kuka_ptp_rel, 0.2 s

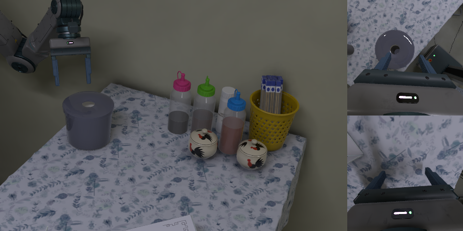R joints 41 22 62 17 -105 -10, 684 -464 39, 0 0 -100, 0 -100 0, 110. L joints 18 29 127 57 -111 -21, 497 262 186, 30 -38 -87, -81 -59 -2, 77. Torso joints 695. Camera 1195 -844 943, -27 79 -55, 92 38 8

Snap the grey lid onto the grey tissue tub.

R: PTP_REL {A1 -0.02, A2 0.02, A3 0.08, A4 0.04, A5 -0.04, A6 0.01}
L: PTP_REL {A1 2.47, A2 4.76, A3 -0.10, A4 5.55, A5 0.84, A6 2.64}
